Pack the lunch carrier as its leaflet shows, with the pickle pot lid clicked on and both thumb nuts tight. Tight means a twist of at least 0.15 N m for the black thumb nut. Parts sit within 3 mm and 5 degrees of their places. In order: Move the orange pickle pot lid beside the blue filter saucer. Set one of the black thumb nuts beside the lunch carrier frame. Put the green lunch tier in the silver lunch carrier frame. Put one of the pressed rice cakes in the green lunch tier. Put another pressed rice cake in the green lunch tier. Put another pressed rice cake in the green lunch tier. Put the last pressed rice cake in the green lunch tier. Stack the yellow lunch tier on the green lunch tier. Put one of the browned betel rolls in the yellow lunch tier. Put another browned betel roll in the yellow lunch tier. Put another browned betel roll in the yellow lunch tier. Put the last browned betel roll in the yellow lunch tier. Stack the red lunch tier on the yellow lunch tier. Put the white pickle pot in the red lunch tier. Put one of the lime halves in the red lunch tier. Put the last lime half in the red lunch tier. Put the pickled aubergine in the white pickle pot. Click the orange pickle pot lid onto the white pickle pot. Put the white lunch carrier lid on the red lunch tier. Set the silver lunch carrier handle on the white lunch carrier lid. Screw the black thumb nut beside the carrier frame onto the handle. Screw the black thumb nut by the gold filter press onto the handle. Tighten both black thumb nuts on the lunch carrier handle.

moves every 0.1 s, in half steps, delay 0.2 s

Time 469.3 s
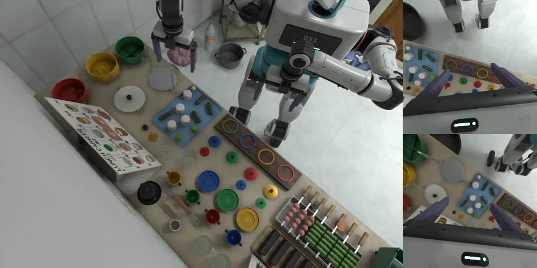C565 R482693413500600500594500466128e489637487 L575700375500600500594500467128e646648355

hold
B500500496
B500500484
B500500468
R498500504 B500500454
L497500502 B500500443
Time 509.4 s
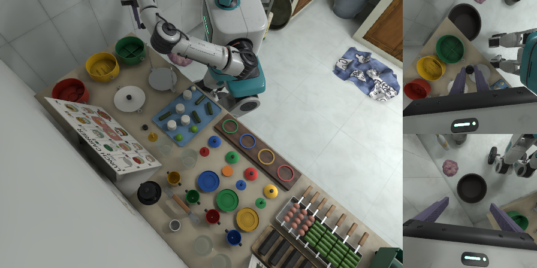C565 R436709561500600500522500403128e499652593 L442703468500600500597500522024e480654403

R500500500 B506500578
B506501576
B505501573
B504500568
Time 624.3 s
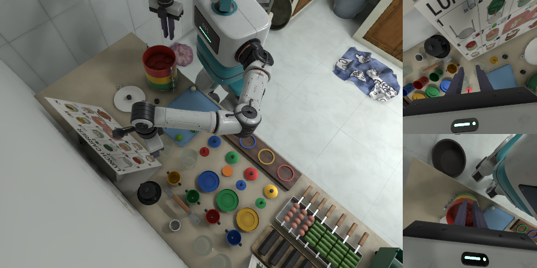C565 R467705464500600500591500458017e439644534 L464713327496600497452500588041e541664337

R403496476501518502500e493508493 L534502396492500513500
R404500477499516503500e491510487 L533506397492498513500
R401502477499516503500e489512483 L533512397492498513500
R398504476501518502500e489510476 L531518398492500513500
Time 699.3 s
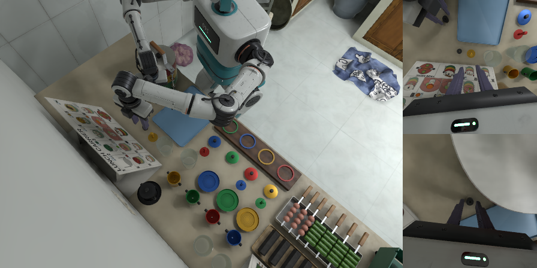C565 R455755412500600500598500518036e434673482 L448718360500600500587500450036e521662346

R501514502
hold
hold
R500500500500500500464
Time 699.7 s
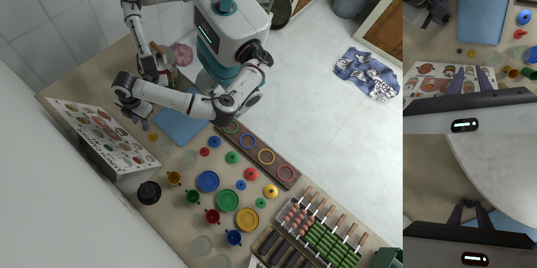C565 R455759412500600500598500518036e434675482 L448718360500600500587500450036e521662346

hold
hold
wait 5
R500472500500498500500
R498444501500494500500
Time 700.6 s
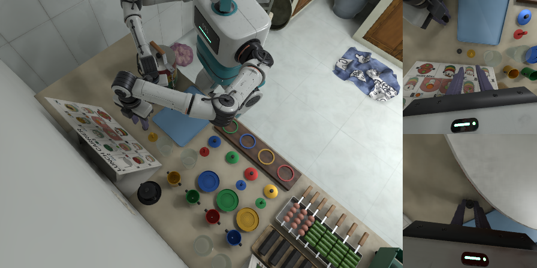C565 R455759412500600500598500518025e434675482 L448718360500600500587500450036e521662346

R498420501500490500500e504456509
R499406506502486499500e507448510
R498398508502484499500e505452516
R499398513500482500500e506452520
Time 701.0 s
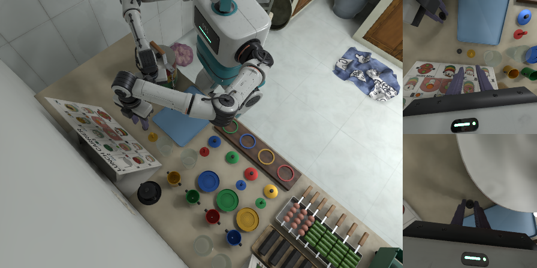C565 R454745412500600500597500523025e434666484 L448718360500600500587500450036e521662346

R496398519500482500500
R495400525502484499500
R493404533502484499500
R493408543500482500500
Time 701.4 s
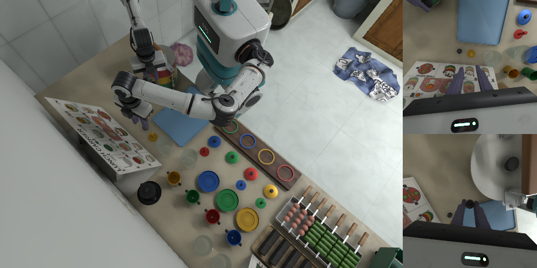C565 R454722416500600499593500536025e435656489 L448718360500600500587500450036e521662346

R491418559500482500500e501464549
R489430570503484501500
R485448582502484499500
R484466592502484499500
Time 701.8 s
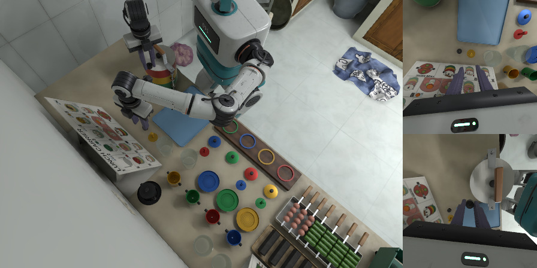C565 R452703427500600499588500548025e435649501 L448718360500600500587500450036e521662346

R482482600502484499500e493502591
R482496600503482501500e503496599
R483518590503484501500e504508593
R486536574502486499500e499526575
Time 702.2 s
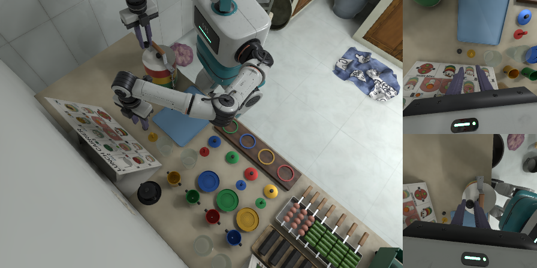C565 R448696447500600499581500559025e434649521 L448718360500600500587500450036e521662346

R493544543502490499500
R498542516502494499500
R500526500
hold
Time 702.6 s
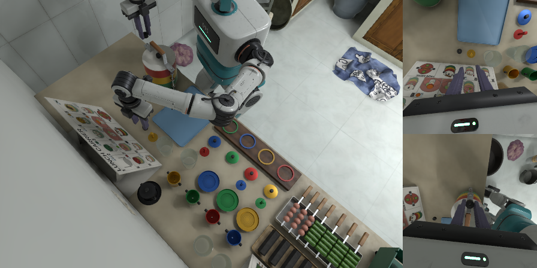C565 R446704461500600500575500566025e433655533 L448718360500600500587500450036e521662346

hold
R500500500
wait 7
R496514505
R494528509
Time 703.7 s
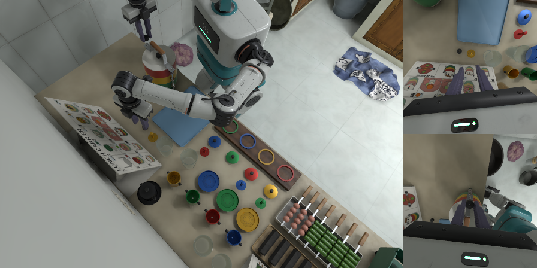C565 R446706460500600500574500567025e433655532 L448718360500600500587500450036e521662346

R496532508
R498526504
R498520501
R500516500
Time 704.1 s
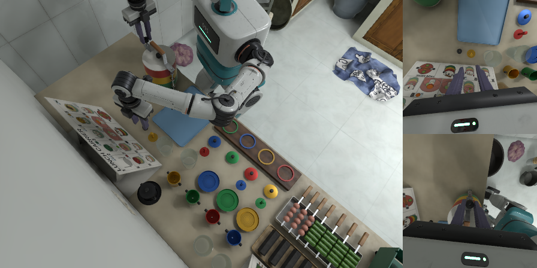C565 R445711462500600500574500567025e432658534 L448718360500600500587500450036e521662346

R500516500
R500514500
R500508500
hold
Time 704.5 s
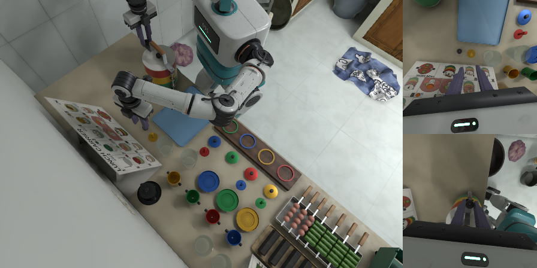C565 R445715462500600500574500567025e432660535 L448718360500600500587500450036e521662346

hold
L496518512
L492536524
L488554537e484514505
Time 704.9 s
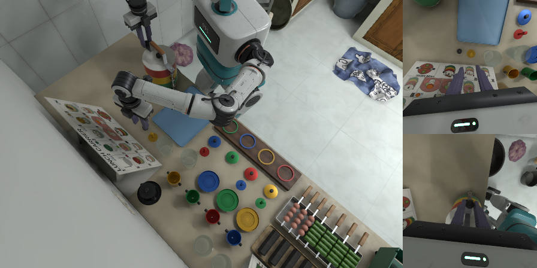C565 R445716462500600500574500567025e432660535 L448719361500600500587500450036e521663346

L487566542e483516507
L486574545
L487576542
L490574535
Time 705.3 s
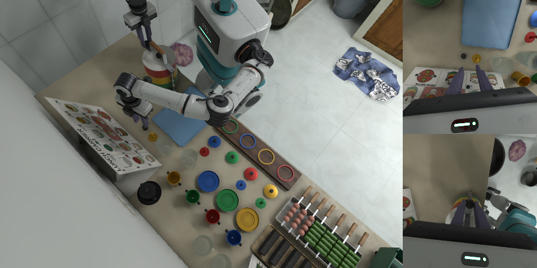C565 R445716462500600500574500567025e432660535 L445733370500600500587500450036e517667348

L493568526
L495556515
L499540506
L500520500
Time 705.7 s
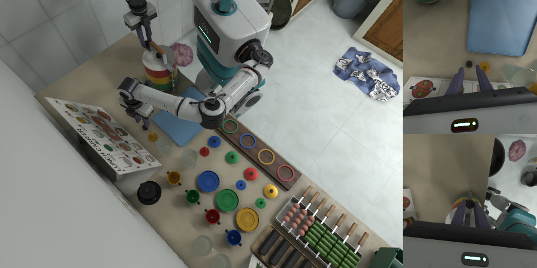C565 R445716462500600500574500567025e432660535 L443748376500600500587500450036e513674349

hold
hold
hold
hold
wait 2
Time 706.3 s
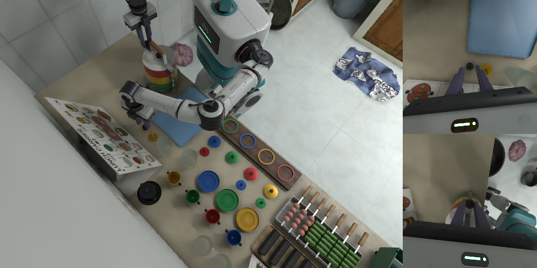C565 R445716462500600500574500567025e432660535 L443751376500600500587500450036e513675349

L500520500
L500540500
L501540502
L499526503
L500514500
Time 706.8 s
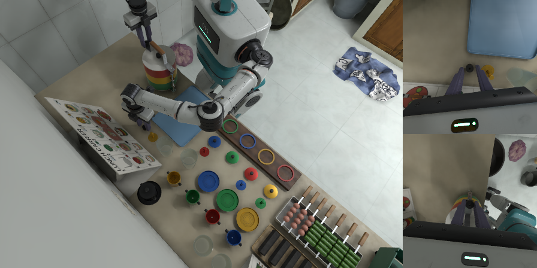C565 R445716462500600500574500567025e432660535 L443757376500600500587500450036e513678349

hold
hold
L500500500498500501464
hold
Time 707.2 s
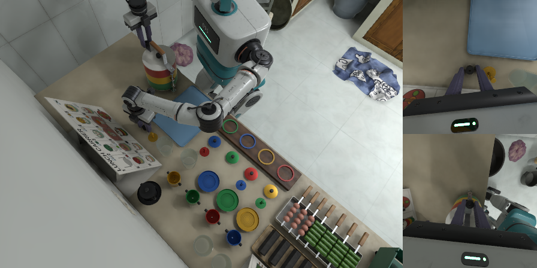C565 R445716462500600500574500567025e432660535 L443759376500600500587500450036e512679349

hold
hold
hold
hold
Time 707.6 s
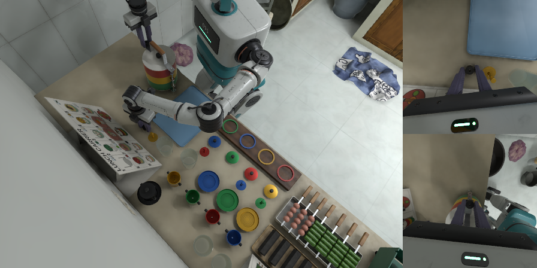C565 R445716462500600500574500567025e432660535 L443759376499600500587500450025e513679349

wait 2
L498474501500506500500
L499444503500512500500
L502420503500522500500
L503406505502530499500
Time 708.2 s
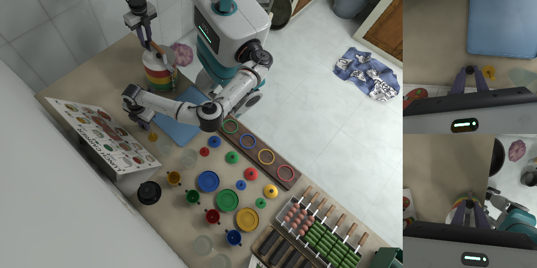C565 R445716462500600500574500567025e432660535 L443753376499600500584500446024e513676349

L507400510501534497500e501452509
L509400518499534498500e500450512
L514402524499534498500e503454512
L517404529500534500500e503456512
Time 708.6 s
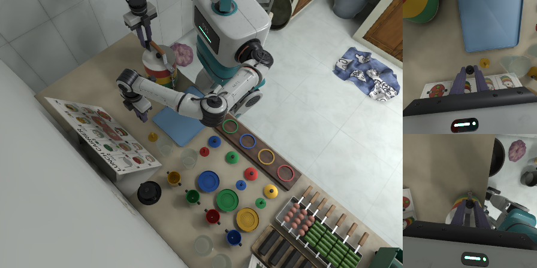C565 R445716462500600500574500567025e432660535 L445731378499600500569500427024e514666350

L521410539500534500500
L526414547499534498500
L531424558501534497500
L537432567502534499500
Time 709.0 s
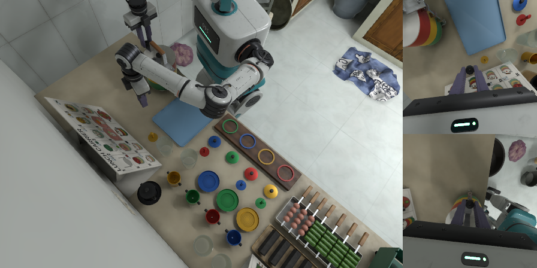C565 R445716462500600500574500567025e432660535 L449711387499600499547500412024e515657353

L541444573500534500500
L543456580500534500500
L546468585501534497500e492474524
L547478586501534497500e489476527
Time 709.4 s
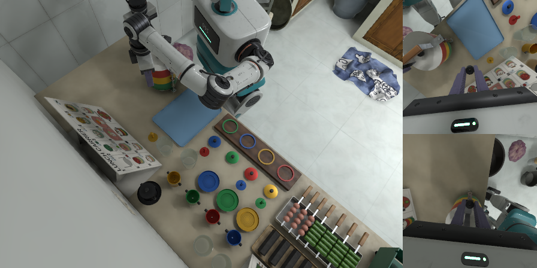C565 R445716462500600500574500567025e432660535 L458698403499600499522499403024e514650357

L548488588502534499500e484482527
L547498586502534499500e483488528
L539522570502528499500e481500522
L527544549502522499500e482512509
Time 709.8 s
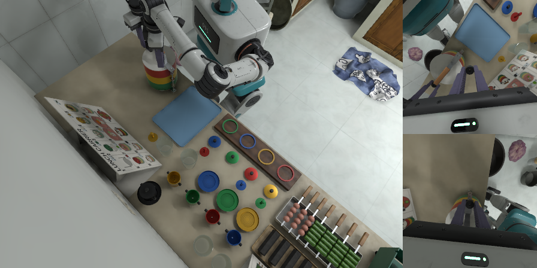C565 R445716462500600500574500567025e432660535 L469695422499600499496499400024e511646363

L514552524
L503546508
L498528501
hold
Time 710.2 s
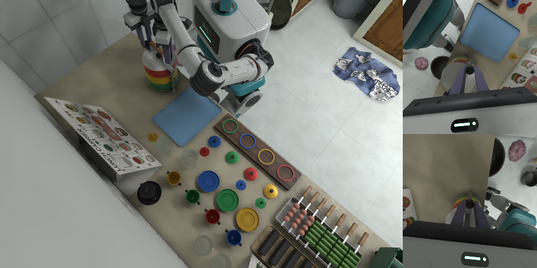C565 R445716462500600500574500567025e432660535 L473705429500600500486500401024e508649364

hold
hold
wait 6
L506514498
L509528496
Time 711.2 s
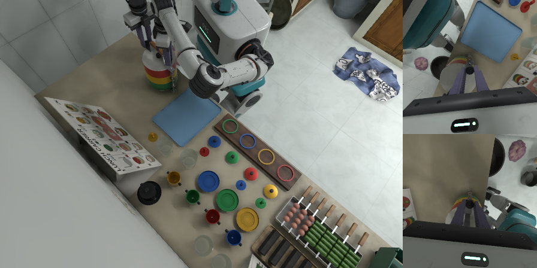C565 R445716462500600500574500567025e432660535 L473706429500600500486500401024e508650364

L507530496
L503524498
L500520500
L499516503
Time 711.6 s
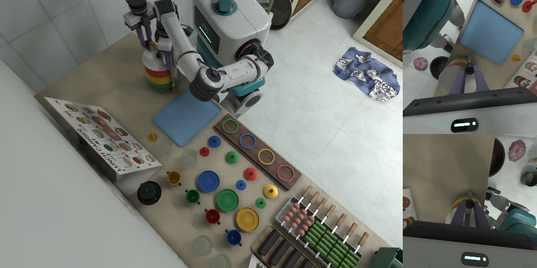C565 R445716462500600500574500567025e432660535 L474711428500600500486500401024e508652362

L501514502
L500514500
hold
hold
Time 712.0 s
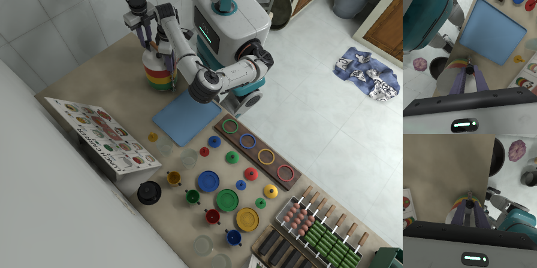C565 R445716462500600500574500567025e432660535 L474715428500600500486500401024e507654361

hold
R500502500500524500500e504490502 L500500500500506500500
R500502500500550500500 L500500500500512500500
R500502500500576500500 L500500500500520500500
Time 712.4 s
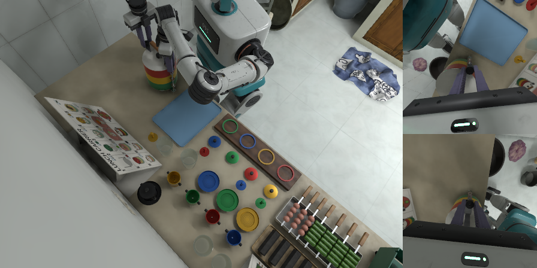C565 R445716462500600500576500565025e432659535 L474716428500600500486500401024e507654361

R500502500500598500500 L500500500500524500500
R500502500500608500500e509480503 L500500500500526500500
R500502500500608500500 L500500500500528500500
R500502500500608500500 L500500500500526500500e500500500
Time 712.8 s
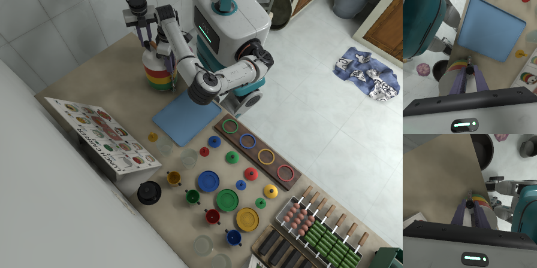C565 R445716462500600500600500508025e434656536 L474716428500600500471500404024e507656361

R500502500500608500500 L500500500500526500500
R500502500500608500500e512476504 L500500500500526500500
R500502500500608500500 L499500498500526500500
R500502500500608500500 L499500498500528500500
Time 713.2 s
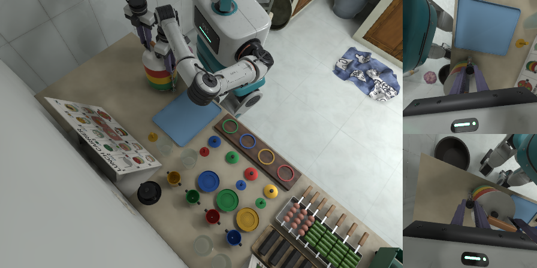C565 R445716462500600500573500432025e436652536 L474716428500600500451500413024e506657361

R500500500500608500500e513478501 L499500498500526500500
R500500500500608500500 L499500498500526500500
R500500500500604500500 L499500498500526500500
R500500500500586500500e512480500 L499500498500520500500
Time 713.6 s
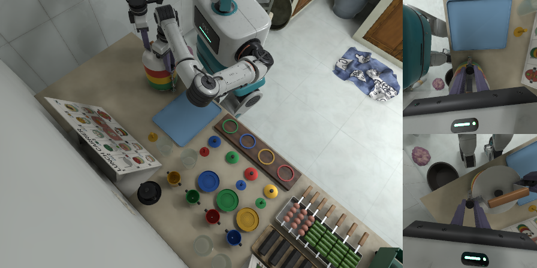C565 R445716462500600500499500400025e438647537 L474716429500600500435500424024e506659361

R500500500500562500510 L499500498500514500510
R500500500500530500506 L499500498500506500506
R500500500500502500500 L499500498500494500500
R500500500500480500500 L500500500500474500500
